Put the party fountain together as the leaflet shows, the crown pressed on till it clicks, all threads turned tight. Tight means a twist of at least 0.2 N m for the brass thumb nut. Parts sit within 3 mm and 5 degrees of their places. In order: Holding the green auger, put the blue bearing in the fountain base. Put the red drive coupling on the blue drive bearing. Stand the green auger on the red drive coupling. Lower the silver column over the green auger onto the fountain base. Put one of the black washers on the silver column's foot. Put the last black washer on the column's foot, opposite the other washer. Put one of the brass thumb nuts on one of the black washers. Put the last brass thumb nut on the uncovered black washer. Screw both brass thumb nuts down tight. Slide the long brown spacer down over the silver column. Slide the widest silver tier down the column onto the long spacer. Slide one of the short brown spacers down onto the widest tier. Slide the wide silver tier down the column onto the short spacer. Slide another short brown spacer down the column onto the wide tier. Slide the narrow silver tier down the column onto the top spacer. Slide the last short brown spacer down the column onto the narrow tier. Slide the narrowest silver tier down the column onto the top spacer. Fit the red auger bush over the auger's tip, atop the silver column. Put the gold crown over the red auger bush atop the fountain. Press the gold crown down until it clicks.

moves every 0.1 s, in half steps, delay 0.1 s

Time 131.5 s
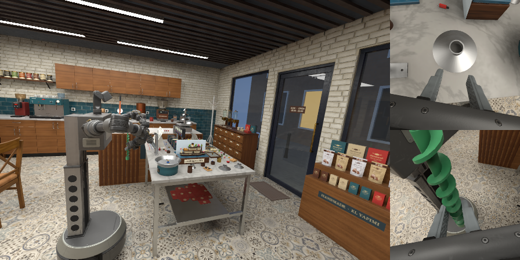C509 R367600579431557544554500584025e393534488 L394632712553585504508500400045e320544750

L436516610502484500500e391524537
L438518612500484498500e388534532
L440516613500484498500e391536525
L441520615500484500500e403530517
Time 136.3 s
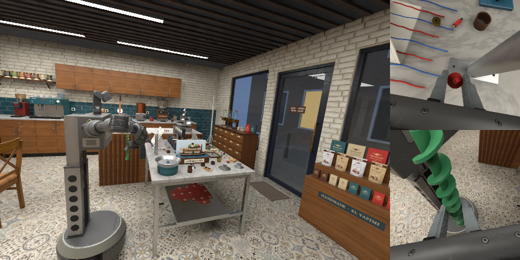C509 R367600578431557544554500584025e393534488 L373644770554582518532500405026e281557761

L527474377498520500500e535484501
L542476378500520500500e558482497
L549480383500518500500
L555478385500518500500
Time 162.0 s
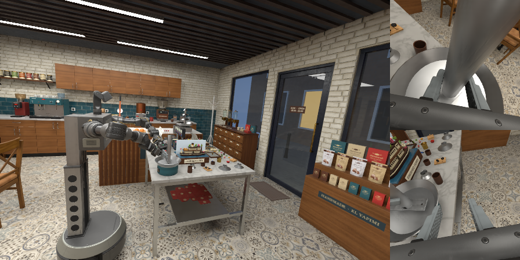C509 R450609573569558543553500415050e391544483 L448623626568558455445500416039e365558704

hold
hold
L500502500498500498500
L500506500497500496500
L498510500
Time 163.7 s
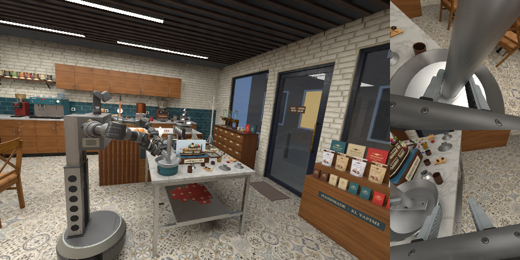C509 R450609573569558543553500415050e391544483 L448623626570555454445499416039e365560705

L498492500
L498490500
hold
hold
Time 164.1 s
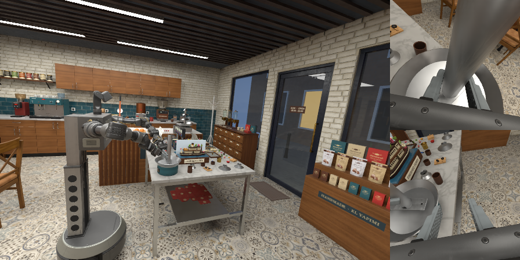C509 R450609572569558543553500415050e391544483 L448622626569557455445500416039e365558704

L500496500
hold
hold
L498502498500502498500
L498506498499502496500
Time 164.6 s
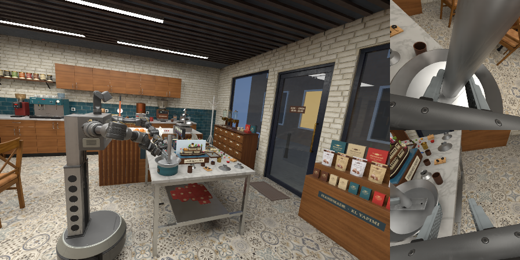C509 R450609573569558543553500415050e391544483 L448622626569557455445500416039e365558704

L498510500
L498512502498500498500
L498516500
L498522500
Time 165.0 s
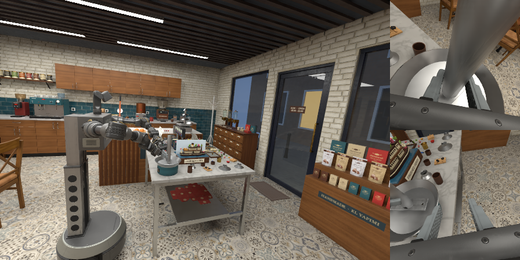C509 R450609573569558543553500415050e391544483 L448623625570555453445500417039e365560705

L500528500
L500534502
L500536502
hold
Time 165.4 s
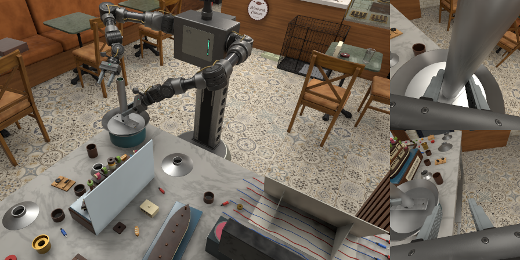C540 R384700580473558423406500533050e373636686 L418715540416553493492500600039e533653530

hold
L503526499
L503518499
L500508500
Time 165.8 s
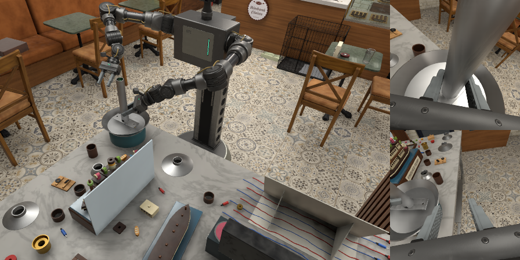C540 R384701580473558423406500533050e373636686 L418715540415553493492500600039e533653530

L502498501
L502492501
L502490501
hold
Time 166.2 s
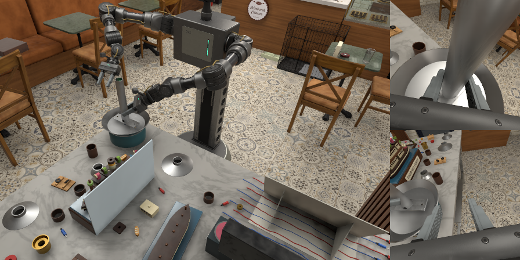C540 R383701580473558423406500533050e373636686 L418715540417555493491500600039e533652530

hold
hold
L500502500499502502500
L500506500498502504500
L502510501
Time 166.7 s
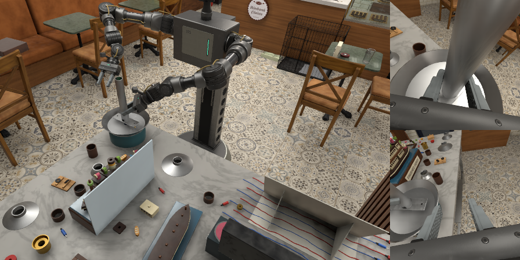C540 R383701580473558423406500533050e373636686 L418714540417555493492500600039e533651530

L502510501501500503500
L503516499
L502522501
L502528501
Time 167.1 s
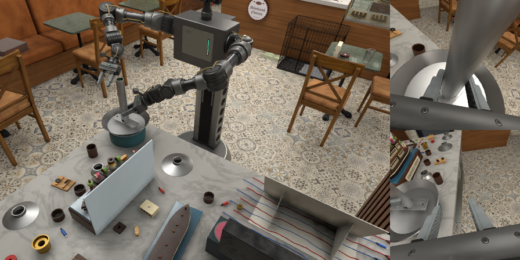C540 R384701580473558423406500533050e373636686 L418715540415553493492500600039e533653529

L501534498
L501536498
hold
hold
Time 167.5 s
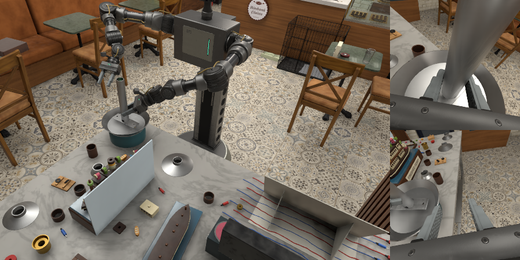C540 R384700580473558423406500533050e373636686 L418715540414551493492500600039e534654529

L501526498
L503518499
L503506499
L502498501
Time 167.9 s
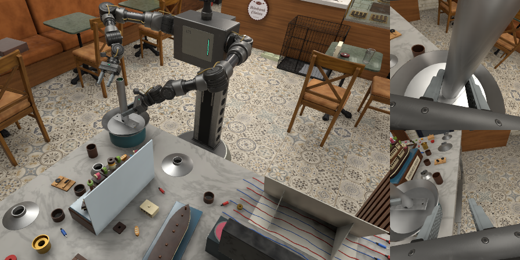C540 R383701580473558423406500533050e373636686 L418715540415552494492500600039e534654529

L504492500
L506488501499502497500
hold
hold
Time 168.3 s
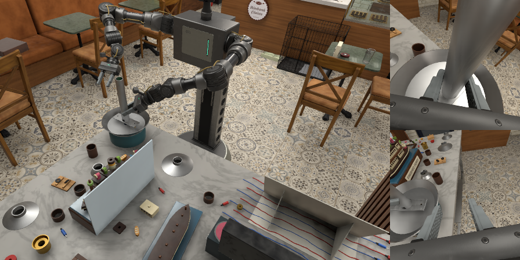C540 R383701580473558423406500533050e373636686 L418714540416554494493500600039e534652529

L502498501
Le497490501
hold
hold
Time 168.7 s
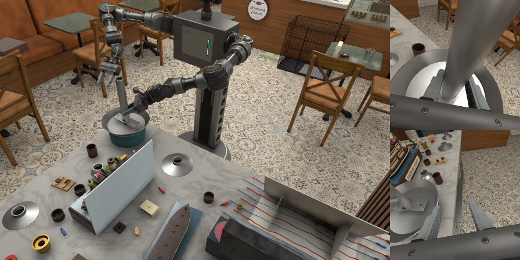C540 R383701580473558423406500533050e373636686 L419714540416554494493500600039e534651529

hold
L500502500
L500508500
L502510501
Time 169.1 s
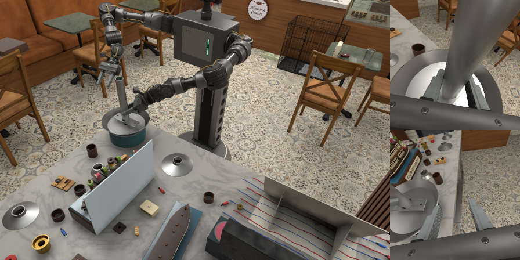C540 R383701580473558423406500533050e373636686 L419714540416554494493500600039e534651529

L502510501
L502512501
L502516501
L502516501
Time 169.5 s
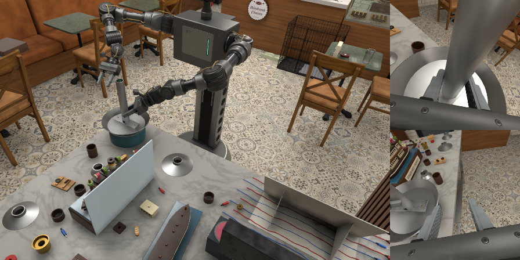C540 R383701580473558423406500533050e373636686 L419717540416554494493500600039e533653529

L500512500
L500506500
L502502501498500499500
hold
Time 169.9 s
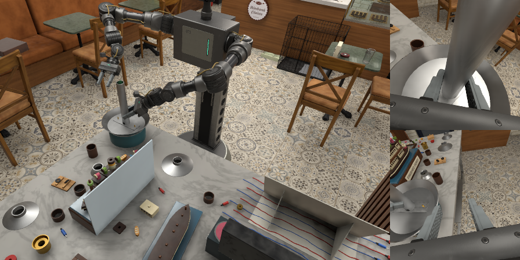C540 R383701580473558423406500533050e373636686 L418719540416553494493500600039e533655530

hold
hold
R506486497 L500502500501500498525
R514468494
R527442492
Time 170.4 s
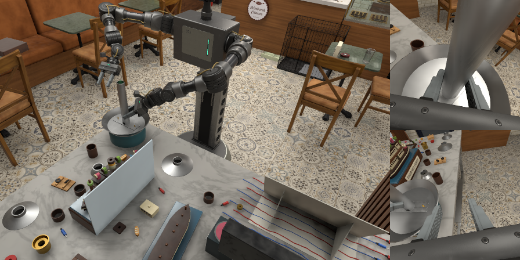C540 R384700580473558423406500533050e373635686 L419719540415553494493500600039e533655530

R536422487 L503498499
R544404485e521416464 L516494499
R550394483e530404459 L533488502
R552388482e537398463 L553482503
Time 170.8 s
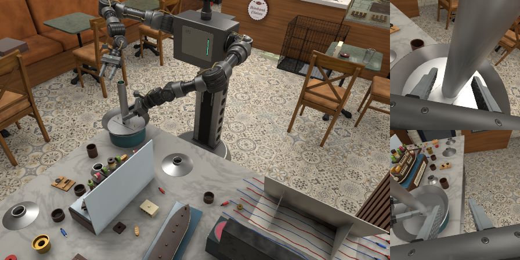C540 R390685577473558423406500533050e376624681 L419719540416554494493500600064e534655529

R555386481e544398467 L563476504
R552388482e550402474 L566466499
R550390483e553410480 L563454492
R544398485e549422488 L559432479
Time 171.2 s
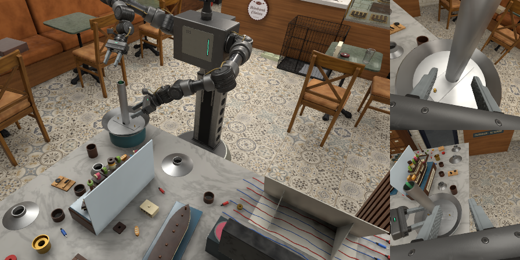C540 R401663574473558423406500533050e384604675 L431715540416554494493500600064e544650525

R539412486 L558412467
R530436491 L559400461
R519458494 L559402461
R509480496 L553408464
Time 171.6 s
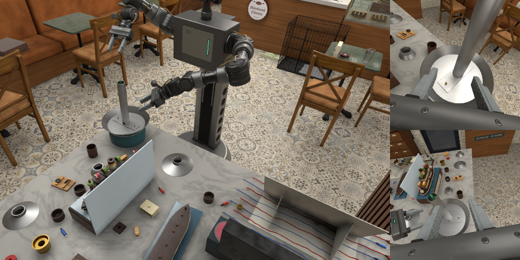C540 R409645571473558423406500533050e393591673 L443698534416554494493500600064e559638521

L545420470e561442505
L534440477
L521462486
L510484494
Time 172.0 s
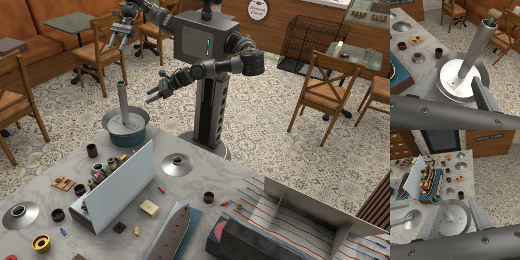C540 R410642570473558423406500533050e394589673 L453682528416554494493500600064e572627522

L503494495
R500500500
hold
L499500502
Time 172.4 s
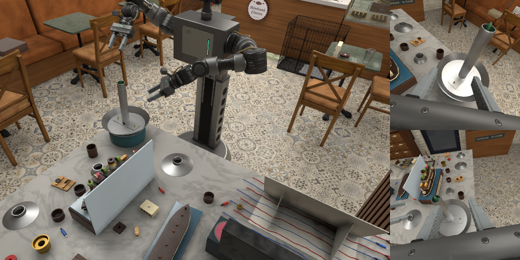C540 R410642570473558423406500533050e394589673 L454680527416554494493500600064e573626522

hold
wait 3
B500500504
B500500515
L500500500 B500500532
